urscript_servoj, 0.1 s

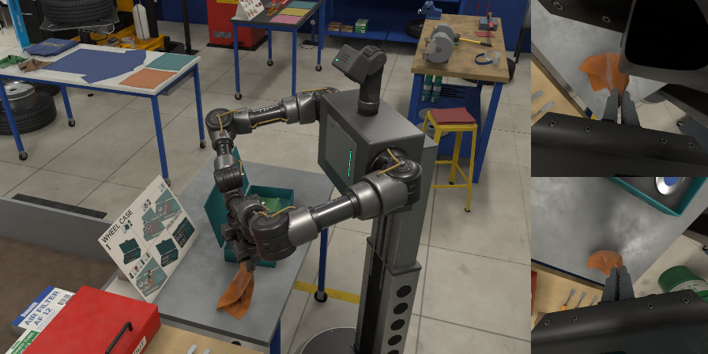R joints 83 13 -108 101 -62 -8 77, 452 -51 1005, -3 17 -98, -99 -14 1, 4. L joints 82 10 -107 102 -63 -13 97, 442 25 1005, 2 -17 -98, -99 -13 1, 7. Torso joints 933. Base. Camera 734 1236 2168, -23 -81 -54, -96 29 -2
servoj([1.4524, 0.2351, -1.8935, 1.7613, -1.0747, -0.1376, 1.3511]) # right
rq_move(247) # right
servoj([1.4279, 0.1773, -1.8654, 1.7836, -1.1074, -0.2232, 1.6938]) # left
rq_move(238) # left
set_torso([0.933])
set_base([0.000, 0.000, 0.0000])

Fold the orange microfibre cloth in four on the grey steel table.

servoj([1.4164, 0.2390, -1.9095, 1.7940, -1.0612, -0.1876, 1.3510]) # right
rq_move(254) # right
servoj([1.3878, 0.1674, -1.8814, 1.8191, -1.1032, -0.2947, 1.7441]) # left
rq_move(239) # left
set_base([0.000, 0.000, 0.0002])
